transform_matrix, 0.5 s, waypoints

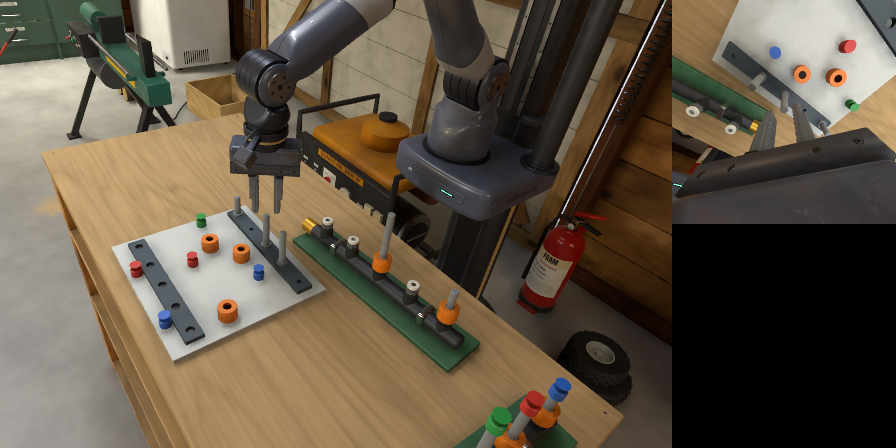R 593 16 111, -1 0 -100, 83 -56 -1, 26. Base. Camera 928 588 577, -53 -60 -60, -79 60 10
matrix: 0.563 0.826 -0.006 0.593 0.826 -0.563 0.002 0.016 -0.001 -0.006 -1.000 0.111; gripper: 0.026
base: 0.000 0.000 0.000

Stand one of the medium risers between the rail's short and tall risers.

matrix: 0.563 0.826 -0.009 0.592 0.826 -0.563 0.002 0.015 -0.003 -0.008 -1.000 0.073
